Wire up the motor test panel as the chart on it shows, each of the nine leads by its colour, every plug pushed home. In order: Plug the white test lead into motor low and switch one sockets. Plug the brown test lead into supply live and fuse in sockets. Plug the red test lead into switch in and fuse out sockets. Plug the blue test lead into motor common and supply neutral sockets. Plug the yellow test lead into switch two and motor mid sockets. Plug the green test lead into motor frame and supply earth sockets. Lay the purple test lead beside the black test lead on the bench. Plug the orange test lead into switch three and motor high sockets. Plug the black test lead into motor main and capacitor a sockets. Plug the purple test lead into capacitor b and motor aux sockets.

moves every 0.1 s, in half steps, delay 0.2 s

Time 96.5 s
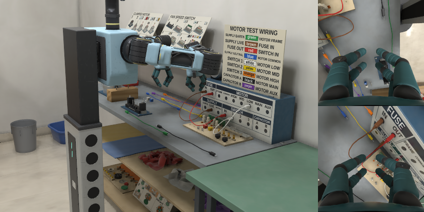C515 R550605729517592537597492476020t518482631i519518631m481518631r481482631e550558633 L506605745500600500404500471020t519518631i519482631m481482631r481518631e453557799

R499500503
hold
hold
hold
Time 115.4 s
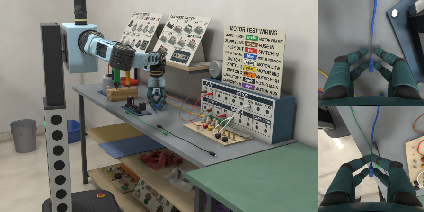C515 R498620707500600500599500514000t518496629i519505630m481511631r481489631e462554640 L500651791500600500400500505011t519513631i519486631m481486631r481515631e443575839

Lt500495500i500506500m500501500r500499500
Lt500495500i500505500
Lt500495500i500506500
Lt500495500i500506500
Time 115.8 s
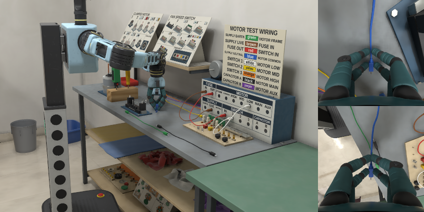C515 R498620707500600500599500514000t518496629i519505630m481511631r481489631e462554640 L500651791500600500400500505000t519507631i519491631m481488632r481514632e443575839

Lt500494499i500507499
Li500508499
Lt500488494i500518491m500516493r500484493
Lt500478487i500531480m500530483r500470483
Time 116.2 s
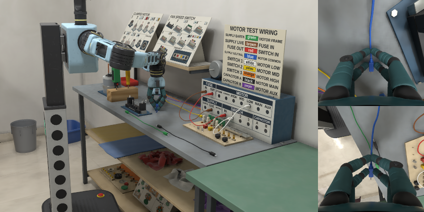C515 R498620707500600500599500514000t518496629i519505630m481511631r481489631e462554640 L500650792500600499400500505000t519506633i519492633m481488632r481514632e443575839

Lt500471480i500540468m500539472r500461473
hold
hold
L494506502
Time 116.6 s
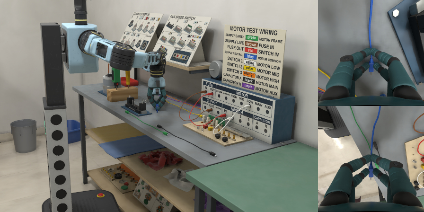C515 R498620707500600500599500514000t518496629i519505630m481511631r481489631e462554640 L500651791501600499400501504000t519503631i519494632m481490631r481512631e443575839

L494500502t499474483
L494492500
L494480500
L497466499
L497456497
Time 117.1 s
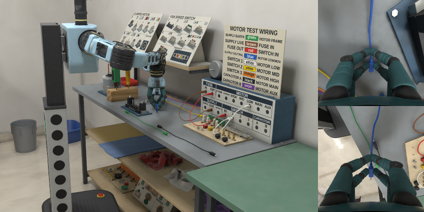C515 R498620707500600500599500514000t518496629i519505630m481511631r481489631e462554640 L500650792500600500400500504000t519503631i519494632m481490631r481512631e443575839

L497456497
L497468497
hold
hold
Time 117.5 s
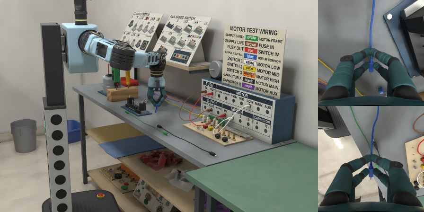C515 R498620707500600500599500514000t518496629i519505630m481511631r481489631e462554640 L500644791500600500400500505000t518503631i519494632m481490631r481512631e443573841

hold
L498498501
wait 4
R499500503 L496478499e504484505
R498498505 L497456497
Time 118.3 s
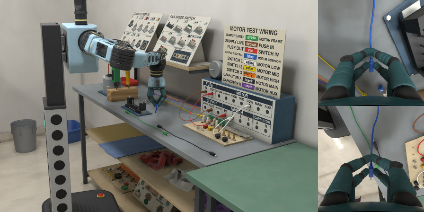C515 R498620707500600500599500514000t518496629i519505630m481511631r481489631e462554640 L500643791500600500400500505000t518503631i519494632m481490631r481512631e443572841

R498496513500496500500 L497428497500504500500
R498490524500490500500 L496410499500508500500
R500478547500472500500 L495408508501522502500
R502466570500454500500 L492414518501534502500
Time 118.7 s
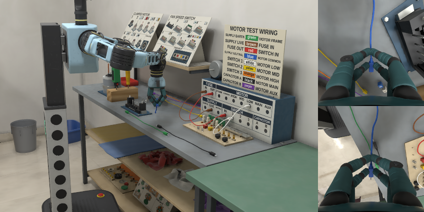C515 R498620708500600500599500515000t518496629i519505630m481511631r481489631e462555640 L500637790500600500400500505000t518503631i519494632m481490631r481512631e444569842

R505450596500434500500 L489428529501550502500
R505440615500420500500e585506588 L488440538500562500500
R506434628500412500500e588502602 L486448543500570500500
R505432630499408498500 L486450543500572500500
